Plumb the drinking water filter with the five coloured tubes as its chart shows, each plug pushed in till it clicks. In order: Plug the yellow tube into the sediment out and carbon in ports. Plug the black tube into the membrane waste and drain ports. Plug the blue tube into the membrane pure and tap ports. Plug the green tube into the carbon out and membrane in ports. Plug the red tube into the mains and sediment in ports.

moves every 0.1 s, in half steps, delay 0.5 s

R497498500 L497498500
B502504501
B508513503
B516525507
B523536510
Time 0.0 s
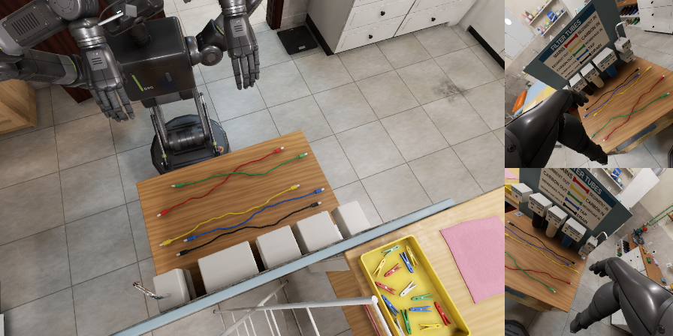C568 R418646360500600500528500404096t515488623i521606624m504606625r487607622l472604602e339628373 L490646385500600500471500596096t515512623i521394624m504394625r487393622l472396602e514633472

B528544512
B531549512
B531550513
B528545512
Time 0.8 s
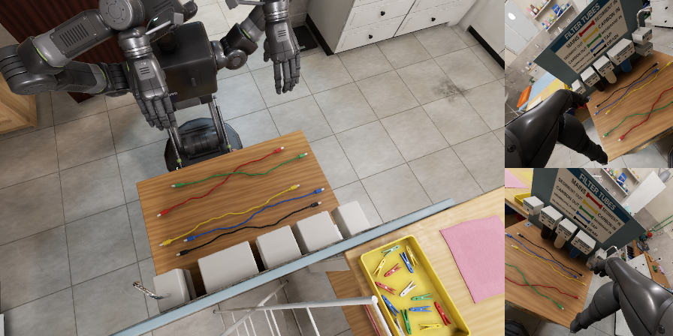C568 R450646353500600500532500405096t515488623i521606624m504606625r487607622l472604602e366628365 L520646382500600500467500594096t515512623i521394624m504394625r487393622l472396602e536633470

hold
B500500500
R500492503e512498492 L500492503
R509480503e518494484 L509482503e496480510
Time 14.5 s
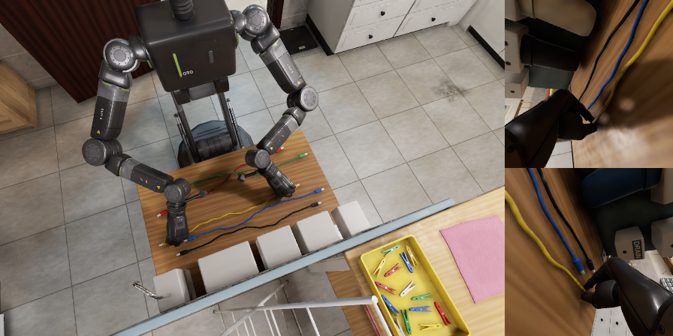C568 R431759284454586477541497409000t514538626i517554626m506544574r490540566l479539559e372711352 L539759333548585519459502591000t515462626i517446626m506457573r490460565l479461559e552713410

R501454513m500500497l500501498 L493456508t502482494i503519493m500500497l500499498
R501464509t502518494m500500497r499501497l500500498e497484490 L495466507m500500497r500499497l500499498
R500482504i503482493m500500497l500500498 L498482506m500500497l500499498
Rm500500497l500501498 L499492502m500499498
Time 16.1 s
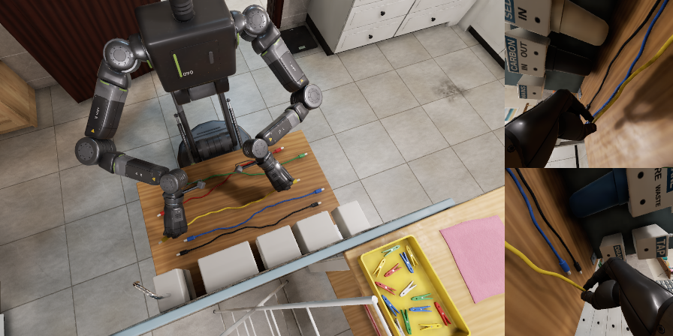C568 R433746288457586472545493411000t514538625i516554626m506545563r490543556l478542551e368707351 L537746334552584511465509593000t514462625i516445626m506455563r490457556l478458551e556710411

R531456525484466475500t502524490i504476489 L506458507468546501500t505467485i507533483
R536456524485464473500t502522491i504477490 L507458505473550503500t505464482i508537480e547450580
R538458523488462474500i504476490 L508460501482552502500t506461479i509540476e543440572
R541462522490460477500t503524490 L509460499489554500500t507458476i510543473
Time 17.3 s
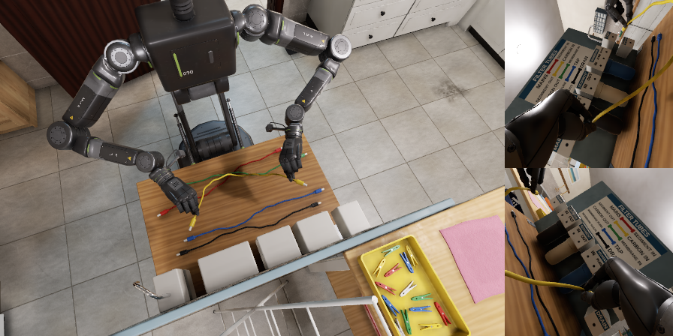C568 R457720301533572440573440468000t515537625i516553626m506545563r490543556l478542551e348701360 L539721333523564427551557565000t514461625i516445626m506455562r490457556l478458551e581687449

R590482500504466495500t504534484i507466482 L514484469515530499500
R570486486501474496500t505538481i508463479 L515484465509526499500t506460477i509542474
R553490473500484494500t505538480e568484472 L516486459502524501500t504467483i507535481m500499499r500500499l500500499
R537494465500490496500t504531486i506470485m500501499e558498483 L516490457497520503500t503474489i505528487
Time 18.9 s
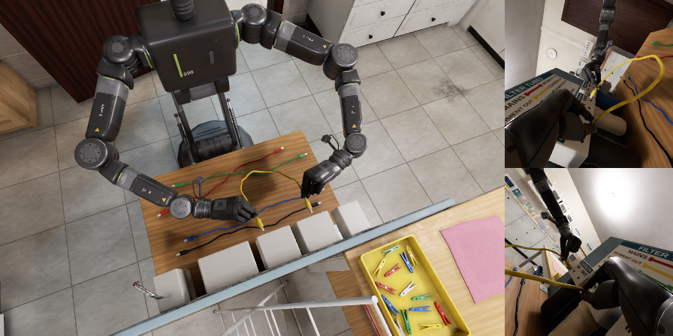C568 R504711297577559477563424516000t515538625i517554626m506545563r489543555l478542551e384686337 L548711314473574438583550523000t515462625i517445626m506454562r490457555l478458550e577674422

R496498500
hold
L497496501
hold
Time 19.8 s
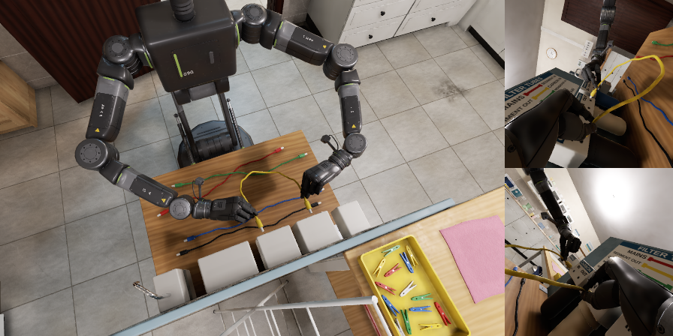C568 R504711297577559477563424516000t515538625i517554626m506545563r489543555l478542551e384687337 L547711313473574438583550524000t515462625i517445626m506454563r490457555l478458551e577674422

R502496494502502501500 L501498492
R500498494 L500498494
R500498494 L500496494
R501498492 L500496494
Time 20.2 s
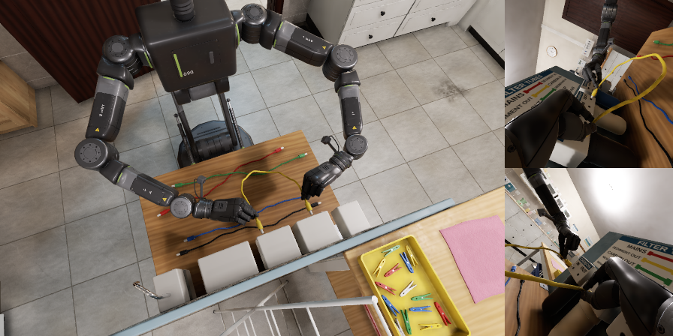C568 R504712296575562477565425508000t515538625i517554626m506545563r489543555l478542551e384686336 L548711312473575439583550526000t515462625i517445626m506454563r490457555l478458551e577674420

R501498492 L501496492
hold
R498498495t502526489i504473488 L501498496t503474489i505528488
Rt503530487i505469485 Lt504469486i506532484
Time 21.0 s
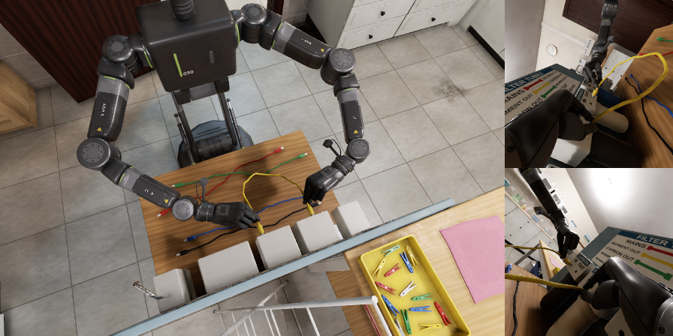C568 R505712293574564477566425505000t515538625i517554626m506545563r489543555l478542551e387685336 L549711309473575439582550526000t515462625i517446626m506454563r490457555l478458551e575674416

hold
hold
R500498489 L501498492
R501500481i509458473 L506498485
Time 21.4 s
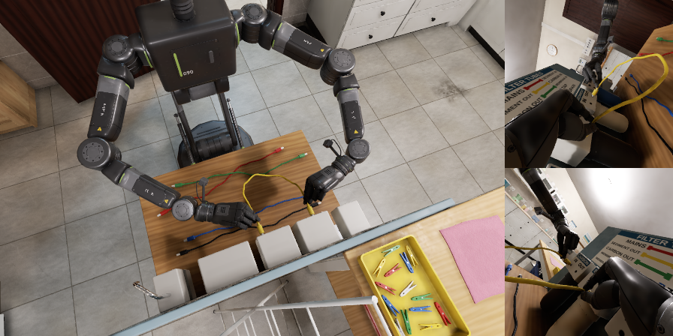C568 R505712293574564477566425505000t515537625i517553626m506545563r489543555l478542551e387685336 L549711309473575439582550526000t515462625i516446626m506454563r490457555l478458551e574674416

R503500475 L508500479
R504500472 L509502476
R503500469 L512500475
R501502464 L515500472t505459477i508542474
R502504462 L514502469t504464482i507537479r500500501
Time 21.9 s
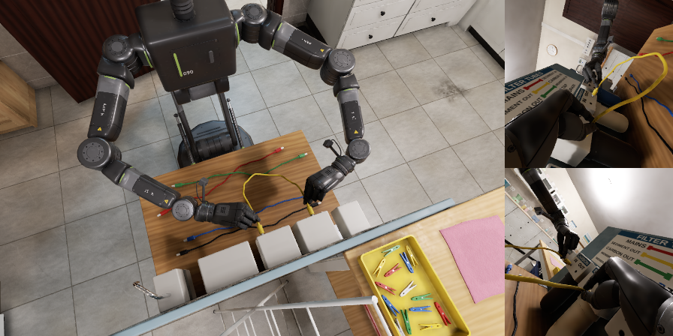C568 R506712292574564477566425505000t515538625i516553626m506545563r489543555l478542551e387685336 L549711308473575439582550526000t515461625i517446626m506454563r490457555l478458551e574674416

R502504462 L511504472t504465482m500501501l500501501
R501504464 Lt504468485i506533483
Lt503474489i505528487m500501502r500501501
Lt502479492i503523491m500501502r500501502l501501501
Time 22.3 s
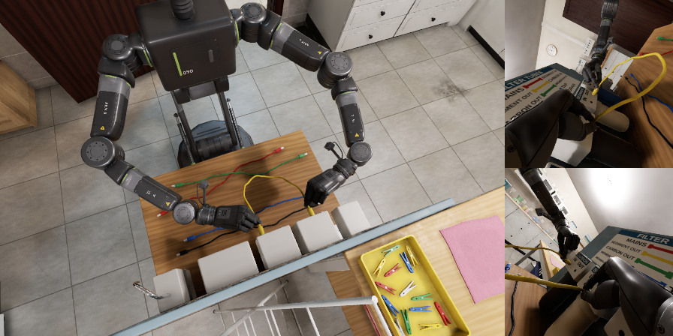C568 R506712291574563478566425505000t515538625i517553626m506545563r489543555l478542551e391684335 L550711306473575440583550525000t515461625i517446626m506454563r490457555l478458551e572675412

R499506474 L510504478t501484495i502517494m500501503r500501503l501501502
R498504482 L506502485t500489497i501512496m500500504r500501503l501501503
R497502492 L501502496m500500504r500501503l500501503
R496500500 L499500504t500488496r500501503
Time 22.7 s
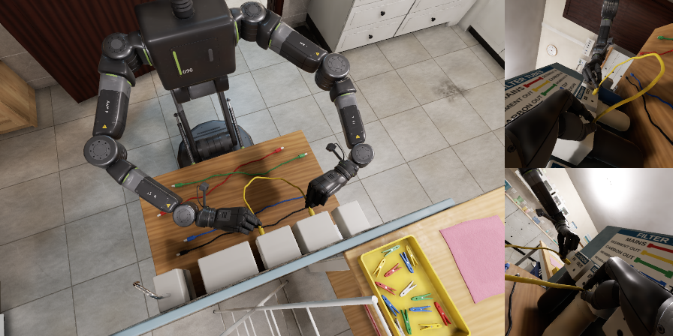C568 R507712289574563479566425506000t516538625i517553626m506545563r489543555l478542551e393684335 L551711305472575440583550525000t515461625i517446626m506455563r490457556l478459552e570675409

R495498507 L495498507t500487496i502513496m500500502
R495496507 L495498507t500485495i502514495
Lt501484495i503515495
Rt505539480i508461477 L496498505t501483494i503517494r500499499
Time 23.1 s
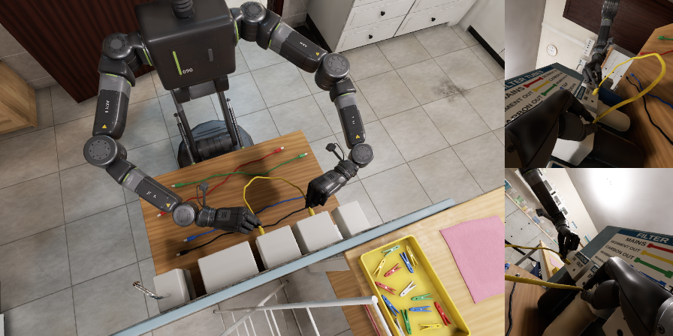C568 R507712289574563478566425505000t515538625i517553626m506545563r489543555l478542551e392684335 L550711305472575440582551525000t516463626i516446626m506456567r490459559l479460554e570675409

Rt504534484i507466482 Lt501482494i503518493m500500499
Rt504532485i506468483l501500500 Lt500481493i502519493
Rt503524490i505475489m500501499 L497498503t501480493i504520492m500500498l501499499
Rt502522491i504477490 Lt500479492i502521491
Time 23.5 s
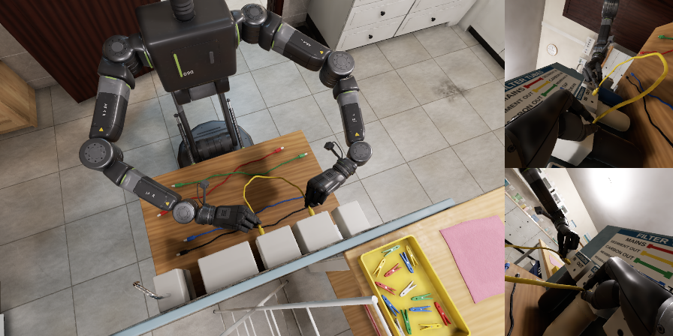C568 R506712290574564477566425504000t515538625i517554626m506545563r489543555l478542551e388684335 L550711306473575439582550526000t516463625i516446626m506456570r490460562l478460556e574675414

Lt498477492i499522491r499500499
R497496503 Lt501477491i504524490
Rm500499501 Lt502476490m500500499r500500498l500500499
Rt503527489i505473487 Lt502474490i505525489
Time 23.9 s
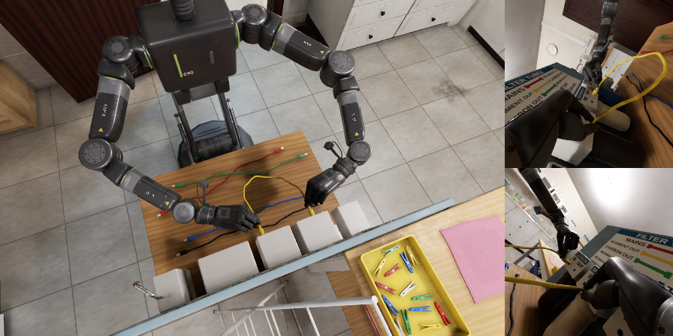C568 R506712290574564477566425504000t515538625i516554626m506545563r489543555l478542551e388684335 L550711306474575439582550526000t517463626i518446627m506456569r490459561l478460556e574675415

R498496506t503531486i505469484 Lt502473489i505526488m500500499
Rt504533484i506466482 Lt502472488i505527487
Rt503525489i505474488m500501499 Lt503472488i506529487
Rt502522491i504477490m500501500r500500501 Lt502475489i505526488
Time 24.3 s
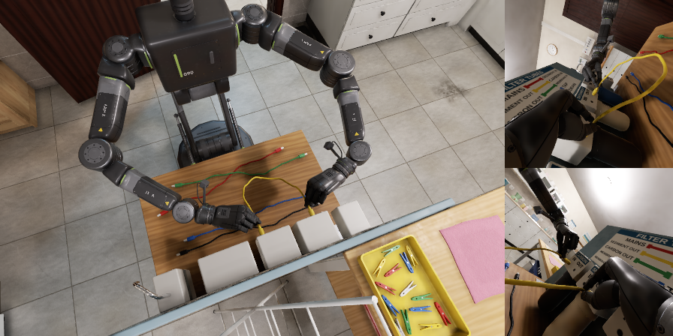C568 R506712290574564477566425504000t515538625i517554626m506546562r489543555l478542551e388684335 L550711307474575439582550526000t515462626i516446626m506456568r490459561l479460555e574675415

R494494504t501509496i501491496m500499504r501498503l501499503 L498494506t501489495i502511495m500500503r500500502l500500502
R489490507t500492499i499510499m500498508r500499505l501497505 L500488511503498499500t500507498i500491499m500500506r500502503
R479480511501502503500t501485499i499517499m500498511r500498509l501498507 L503476520503496499500t500515499i499484499m500500506r500503504l501502504
R468472516500506504500t501483500i499518499 L503468531503494499500t500518500i499482499m500500502r500502503
R462472520500510504500t500489500i499511500l500500504 L504468536503490499500t500512501i499488500m500500502r500500502l500501503
R462480526503512508500t500496500i500503500r500500502 L500476540500486500500t500504500i500497500r500499501
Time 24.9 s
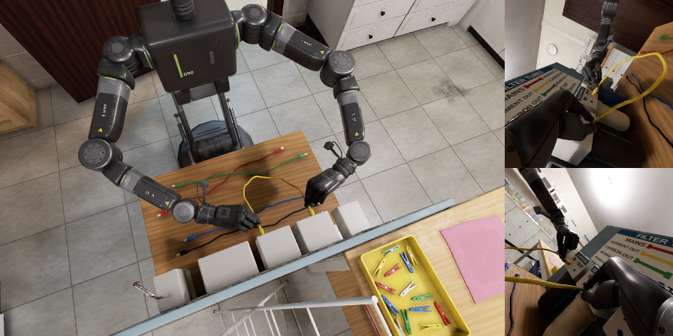C568 R506712291574564477566425504000t515538625i516554626m506546562r489543556l478542551e388684335 L550711307474575439582550526000t515462625i516446626m506456567r490459559l479460554e574675415

R459484536505514508500 L494484549495484502500r500499501
R450488552508520514500t500501500i500499500 L487492568492478505500t500499500i500501500r500499501
R441490572510526519500 L479496588488470510500r500499501
R432490583509530521500 L474496603488460510500
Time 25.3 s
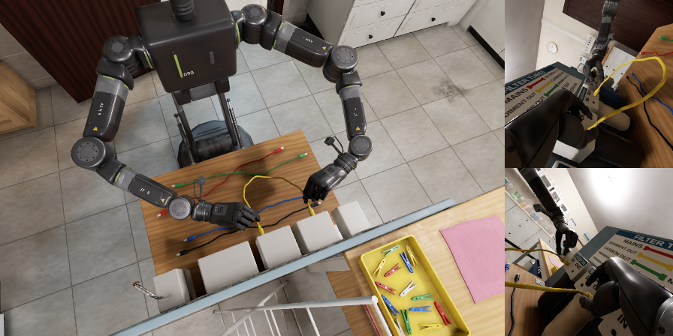C568 R503708292572565475567426503015t515526624i515569625m506543573r490541564l479539558e383681336 L551708310476576440582549529015t515474624i516432625m506456573r490461564l479461558e576672420

R428492588509534523500 L470496608492454510500
R427498586507536526500 L468502606498450510500
R431508574506534528500 L474512591503450510500
R436522561506534528500 L482522575508450507500
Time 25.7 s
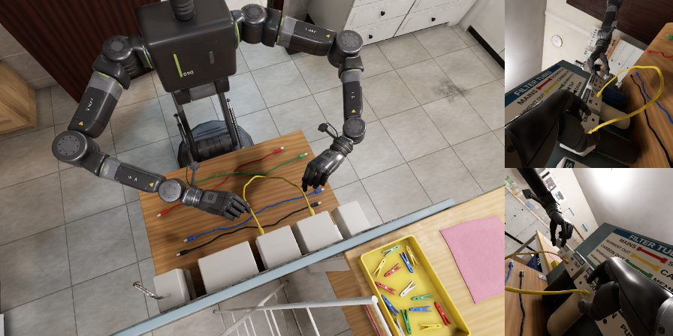C568 R493706300564571470572431492021t515522624i515572625m506543574r490541566l478539560e371677338 L550705320483574435577552538021t515478624i516428625m506456574r491460565l478461559e582670435

R439534547506536528500 L491538563513448505500
R442548534509538527500 L499552549518448503500
R448560519509538527500 L507564533522452498500
R452570508511538528500e537520482 L509572521530456494500
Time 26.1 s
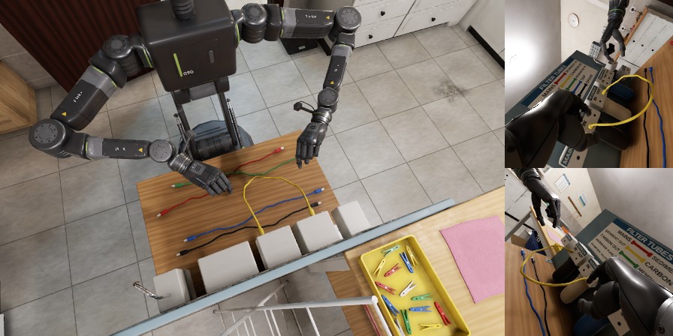C568 R478705317543581461578445470020t515522624i515572625m506543574r490541566l478539560e359672342 L546704343500569428557559557021t515478624i515428625m506456574r491460566l478461559e584669462

R457578494511538528500e543524482 L510574514535460492500
R460582487509536527500e544530487 L508576512538464491500
R461584485505536526500e543534488 L512576509540466492500
R462580477503536525500e540536492 L513574499541466492500
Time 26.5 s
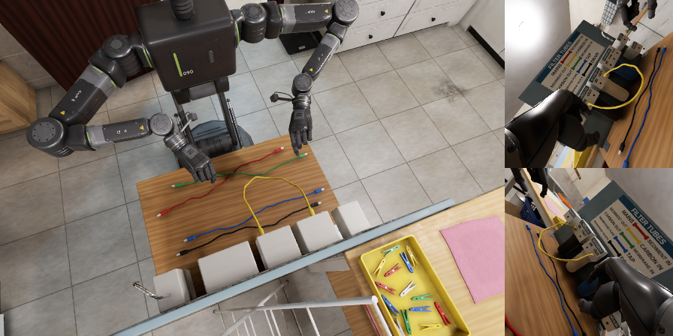C568 R463712328516589458576462447020t515522624i515572625m506543574r490541566l478539560e360672342 L544712357523575438528556578021t515478624i515428625m506456574r491460566l478461559e583668469

R467574462504532523500e537532493 L516570480539466493500e479530398
R475564443503528520500e534524496 L516560457530468494500e473532398
R486548424502524516500e530512494 L516546435519472496500e469526407
R494530414502516511500e526502495 L516528418508480497500e467516417
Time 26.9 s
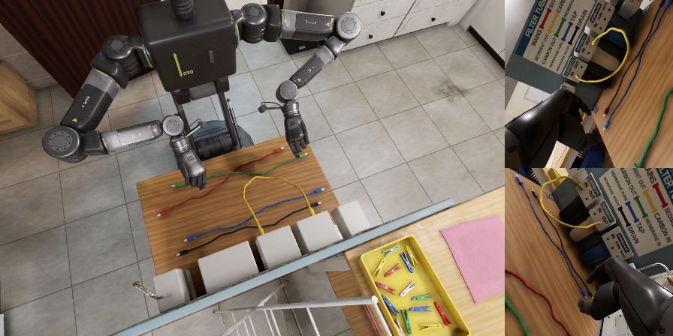C568 R453728328487592464564480426020t515522624i515572625m506543574r490541566l478539560e368677339 L547729362541585467505534594021t515478624i515428625m506456574r491460566l478461559e584672453

R503514409502510507500e522496493 L515514409503488497500e468510428
R506504406500506504500e522494493 L514504407501492498500e466506431
R508500405499506502500e526492493 L513500404501494498500e463504435
R510500407499504502500 L512500406501494498500e461502438
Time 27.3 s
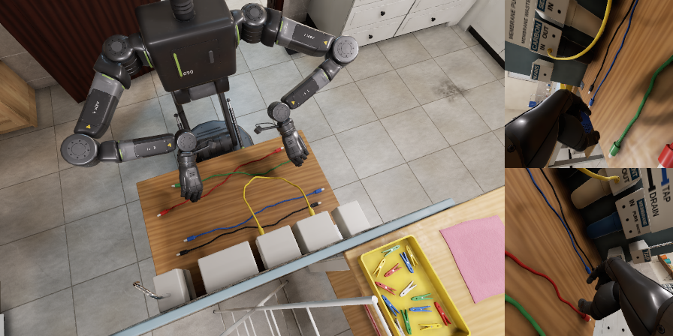C568 R445744320464589472547491412020t515523624i515572625m506543574r490541566l478539560e375684338 L551744360548587502482508598021t515478624i515428625m506456574r491460566l478461559e580678432

R507500413501504503500 L512500413501496498500
R507500426 L511500425500496500500
R506498445497502501500 L508498445
R504498467497502501500 L506498468498498499500
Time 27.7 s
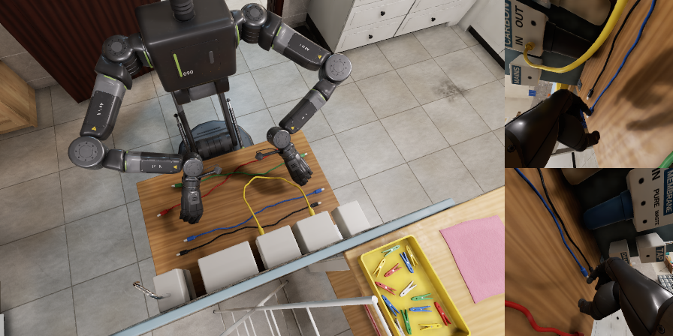C568 R445749301456587478538496408020t515523624i515572625m506543574r490541566l478539560e381683336 L555749342549586512471503596021t515478624i515428625m506456574r491460566l478461559e573680416

R502498488 L502498488
hold
L499496502
hold
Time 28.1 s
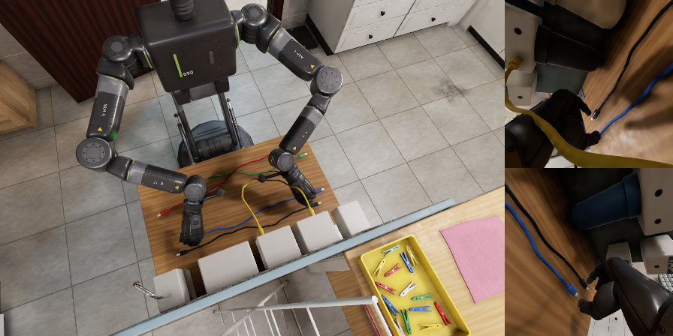C568 R446749282453586481535498406020t515523624i515572625m506543574r490541566l478539560e387683335 L557749323549586515467502594021t515478624i515428625m506456574r491460566l478461559e565681403

R497498501
hold
R500498500 L502498501
R500498500
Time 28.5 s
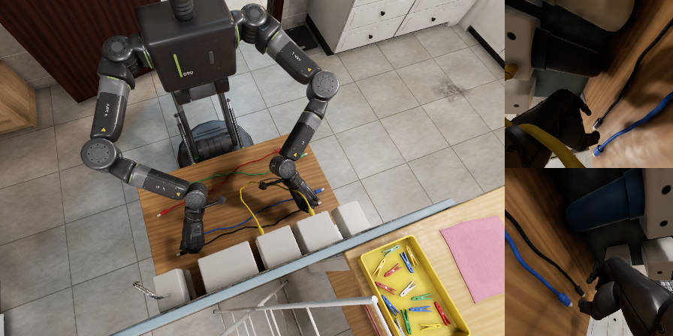C568 R447749278452586480534497406020t515523624i515572625m506543574r490541566l478539560e390683335 L558750318549586515466503594021t515478624i515428625m506456574r491460566l478461559e562682400

hold
hold
hold
R503514493 L503514493t500499500
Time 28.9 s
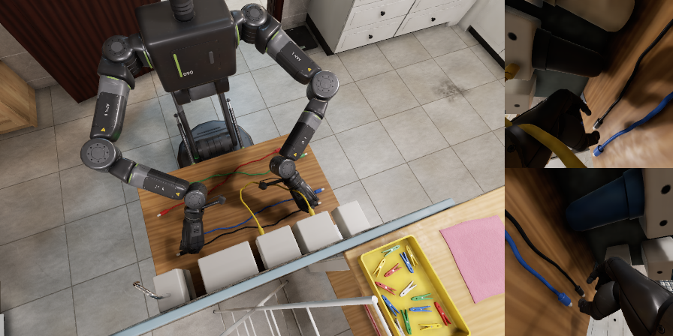C568 R447750278453586480534497406020t515523624i515572625m506543574r490541566l478539560e390683335 L558749318549586515466503594021t515478624i515428625m506456574r491460566l478461559e562682400

R508530484t500504500i500496500 L506530483t500495500i500504500
R508540486500498500500 L506540485
R505538491500498500500i500496500e520514503 L504538491t500495500i500504500
R501526498t500503500i500496500 L501526498501500498500t500496500i500504500
R499514502t500503500i500496500 L498514499t500496500i500504500
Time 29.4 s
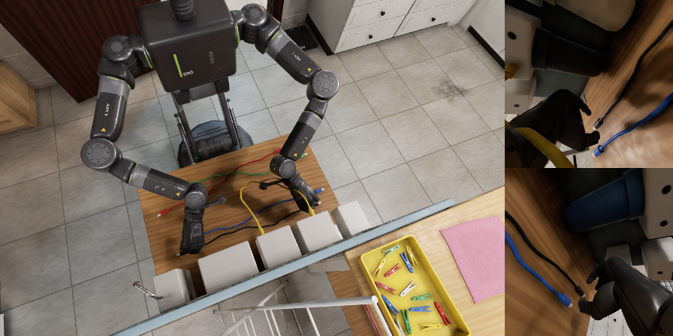C568 R447750277453586480534497406020t515523624i515572625m506543574r490541566l478539560e390683335 L558750318549586515466503594021t515478624i515428625m506456574r491460566l478461559e562682400

Rt500503500i500495500 L499506502t500496500i500504500
R499502502t501503500i500495500 Lt501496500i500504500
Rt500503500i500495500 Lt501495500i500504500
Rt501504500i501495500 Lt501495500i500505500
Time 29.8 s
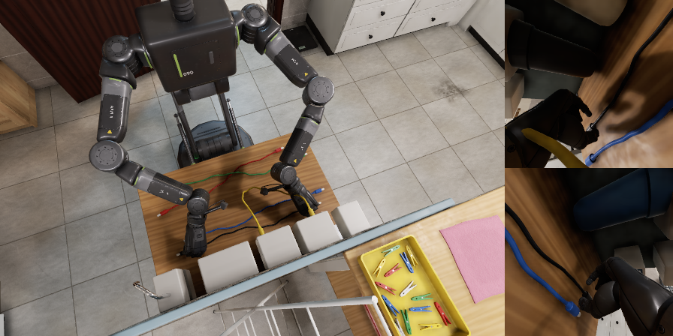C568 R448757274453586480535498406015t515526624i515568625m506543574r490541566l478539560e394687336 L560757315549586515466503594014t515473624i516432625m506456574r491460566l478461559e559686398

Rt501504500i500495500 Lt501494500i500505500
Rt501504500i500494500 Lt501494500i500505500
Rt501504500i501494500 Lt502494500i501506500
Rt501504500i501492499 Lt501494500i501507500
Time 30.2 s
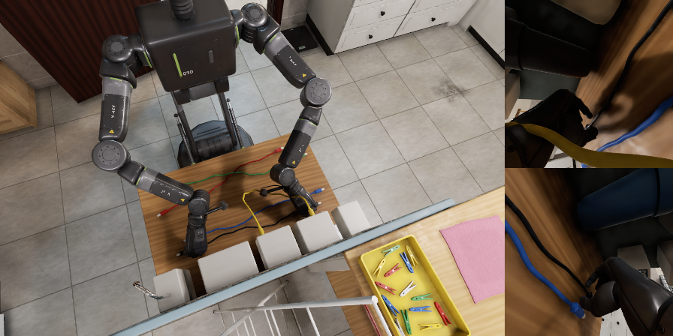C568 R448759274453586480535497406009t514529624i515563625m506543574r490541566l478539560e395687336 L560759315550585515466503594008t514470625i516437625m506456574r491460566l478461559e557687398

Rt500504500 Lt501494499i501508499
R499500504t500504500 L500502506t501493499i502509498
R500492506t500504500i501492498 L502492507t501493499i501507498
R503480510t500505500 L505480510t502487495i503516494m500500499r500500499
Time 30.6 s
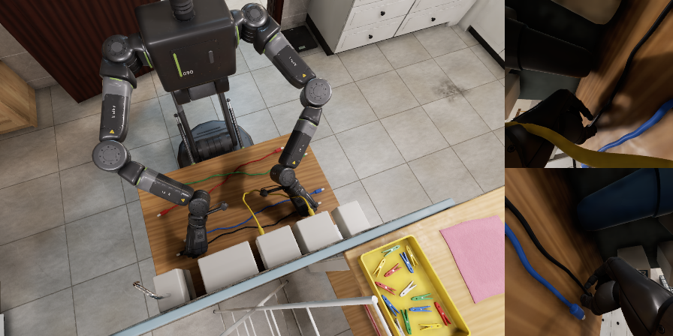C568 R449759274453586480535497406004t514532624i516559626m506543574r490541566l478539560e395687336 L560759314550585515466503594001t514465625i516441626m506456574r491460566l478461559e557688398

R508462514t500506500 L508462514t503477490i505527489m500500497r500500497l501499498e520474510
R509452516t501507498i502491497 L507452515t502480491i504525490
R509456516t502519493i504479492m500500498r500500497l501500498 L507456515t502482493i503522492m500500497r500500497l501499497
R506466513t503529486i506468484m500500497 L504466512t503479492i505524491m500500497r499500497
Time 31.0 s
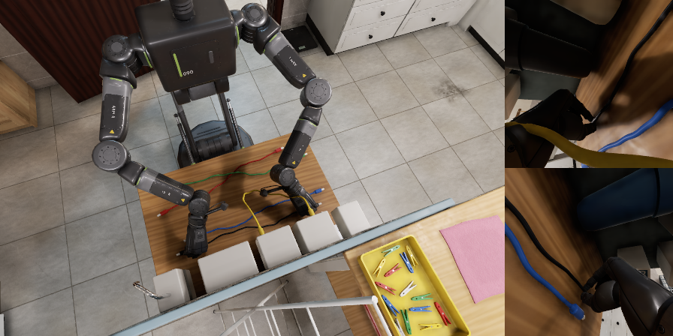C568 R449759274453586480535497406000t515536624i516555626m506543574r490541566l478539560e395687336 L560759314550585515466503594000t514461625i516443627m506456574r491460566l478461559e557688398

R503480508t504532485i507465482m500500497r500500497l501500497 L502480507t501475490i501526488m500500497l500500498
Ri507466482m500500497r500500497 Lt500472488i500528487m500500497r500500497l500500498
Rm500500497l501500498 Lt504469486i506531485m500500497l500500498
Rm500500497r500500497l500500498 Lt504467484i506534482m500500497r500499497l500499498
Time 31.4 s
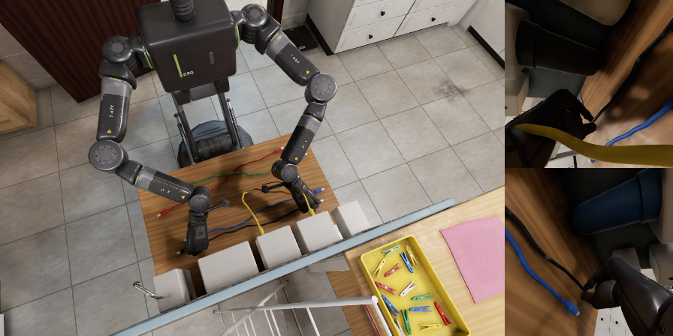C568 R450753276453586480535497406000t515538625i516555626m506543574r490541566l478539560e393685335 L561753317550585515466503594000t514461625i516444627m506456572r491460563l479460558e561683400

Rm500500497l500500498 Lm500500497l500499498
R499496508t505538480i509461477m500500497r500501497l500500498 L499496508t506461479i509540477m500500497l500499498
R496496528500498500500t505541477i509458473m500500497l500501498 L494494528499502502500t506459477i509543474m500499498r500499498l500499498
R489494551500496500500m500500497r500501497l500501498e476494502 L488494553497504501500t506458476i509543473m500499498
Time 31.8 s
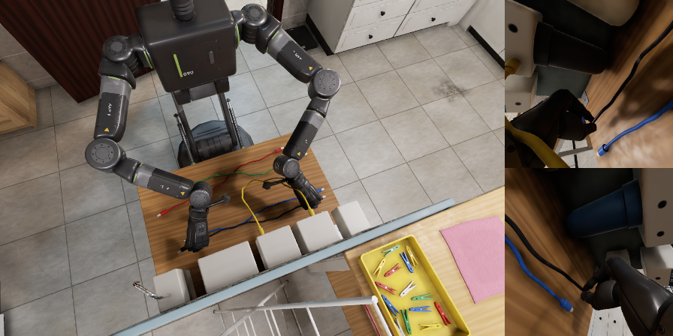C568 R451748278453586480535497406000t515537625i516553626m506543571r490541563l479539557e393683335 L562749318550585515466503594000t515461625i516445627m506456568r490460560l479460555e563681401

R485494580501496498500m500501498l500501498e463494503 L483492583496506500500r500499499
R483490601499494497500m500501498r500501498e457498505 L480492604495506502500r499498499
R479492616498492499500l500501499e459504508 L477492617497506503500
R477488622501488498500m500501499r500501499e460502508 L470484623494510504500
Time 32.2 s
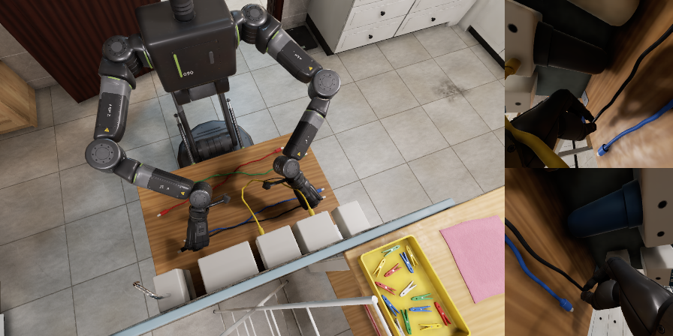C568 R451748278453586480535497406000t515538625i516553626m506543567r490541560l479540554e393683335 L561749319550585515466502594000t515461625i516445627m506456564r490459557l478459552e563681402

R474486612500482496500e453498510 L456468616490520509500
R471480594498474495500 L443450594486528514500
R470478563494468493500r499501500 L431426551488538521500
R473478532492466493500 L426414510489544524500e518458554
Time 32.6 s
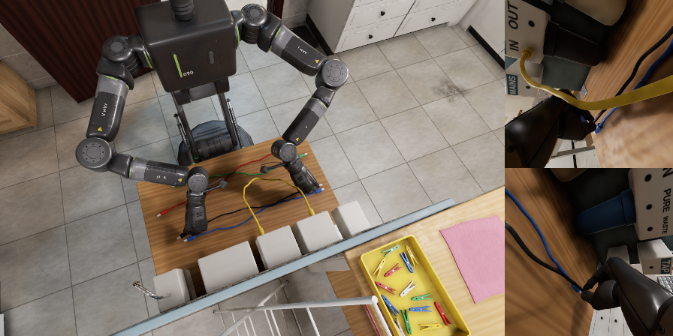C568 R449747293455586478538497408000t515538625i516554626m506544564r490542557l478541552e385682335 L558747334549586511470505595000t514460625i516444627m506455562r490458556l478458551e572680413

R476480508491466490500 L425412484488548521500e511460534
R479480492490466488500 L425418472483550517500e505470521
R479482483488464487500 L424426465477550515500e504480512
R479486477489464485500 L424438458475546514500
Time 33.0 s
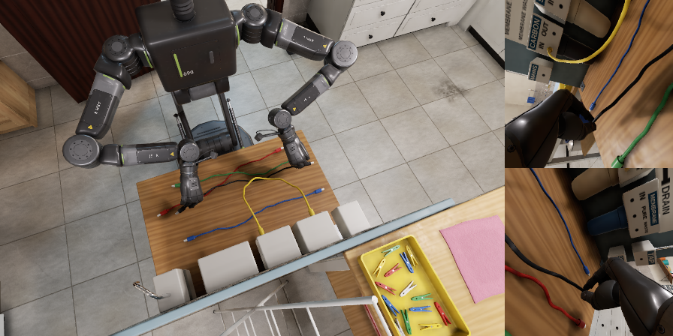C568 R444744316461587471550494414000t515538625i516554626m506545563r490542556l478542551e375682338 L550741357544590498483511598000t514460625i516444627m506455562r490457556l478458551e581677433

R480488469489460485500 L422450451475546516500
R481490461490458488500 L418460441471544519500
R482494457493456489500 L415474431473542522500
R484496453495456490500 L412488422474542524500
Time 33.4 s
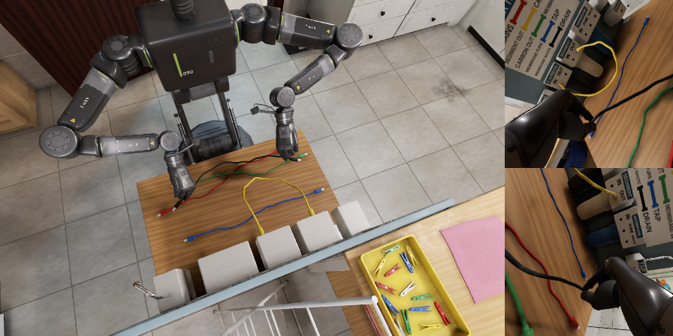C568 R439740319476587456570484430000t515538625i516554626m506545563r489543556l478542551e359678344 L533724355526594476514521597000t514460625i516444627m506455562r490457556l478458551e583670441

R484498451499458491500 L412498415476540525500
R486500447501460492500 L413504413476538525500
R488500446502462494500 L415506414473534522500
R488498446503464497500 L412508415469530518500
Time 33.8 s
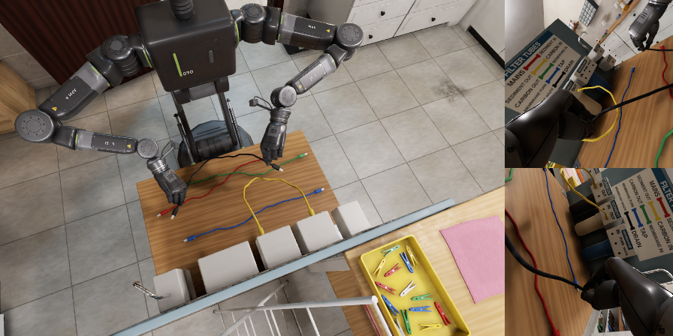C568 R436737312499584445584471454000t515538625i516554626m506545563r489543556l478542551e343674354 L516712343504588454541541581000t514460625i516444627m506455562r490457556l478458551e583670438

R490498447504466500500 L411508415468524518500
R493498452504468501500 L414508418466518517500
R495496457503474503500e533496470 L420510424465512514500
R498496461502480505500e535498470 L432508431470506512500
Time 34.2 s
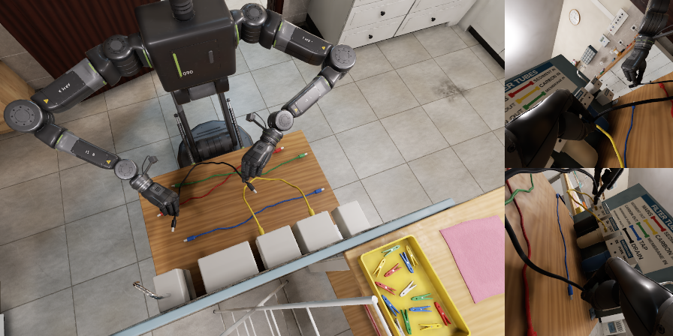C568 R433737302521582447592465482000t515538625i516554626m506545563r489543556l478542551e337672360 L495711326474577442553562558000t514460625i516444627m506455562r490457556l478458551e576679422

R500498460501482503500e537506471 L452504441477504509500
R504498455500484500500 L472502444485506507500
R508500450500486500500 L489502444492506505500
R514496447498490499500 L501498447497504503500
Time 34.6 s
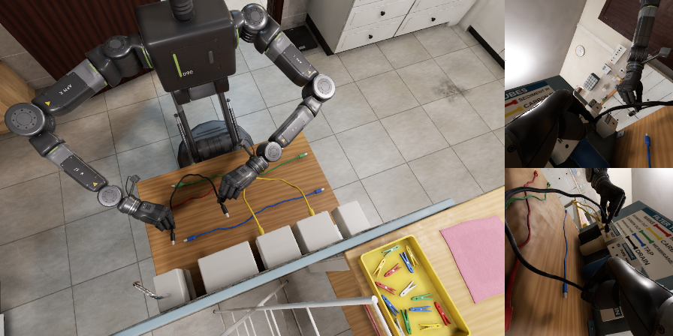C568 R431738290533583456594465505000t515538625i516554626m506545563r489543556l478542551e343669354 L476711307453558433553579531000t515460625i516444627m506455562r490457556l478458551e560698406

R514498456 L508498456
R513496466500498500500 L510496468498500499500
R506496485 L508496486
R503496497
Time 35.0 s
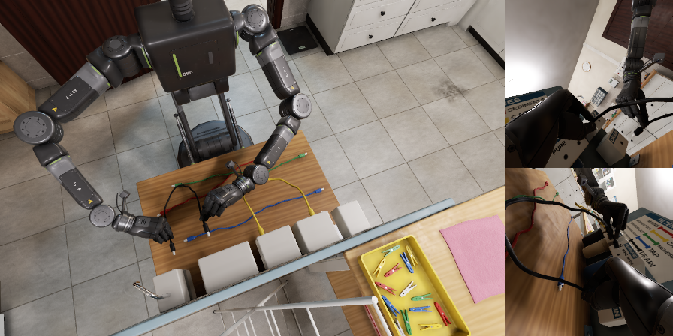C568 R431738281538584462593466517000t515538625i516554626m506545563r489543556l478542551e350670348 L465712293446543427549586514000t515460625i516444627m506455562r490457556l478458551e542708396

hold
hold
hold
hold
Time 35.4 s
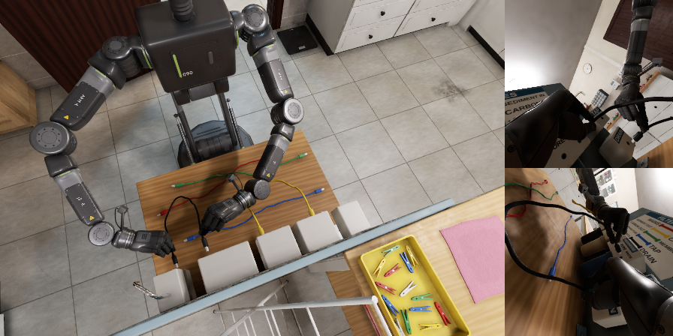C568 R434738271540584464591466522000t515538625i516554626m506545563r489543556l478542551e360673342 L465713283444541428548587512000t515460625i516444627m506455562r490457556l478458551e534704389

hold
R503496503
R505494504
hold
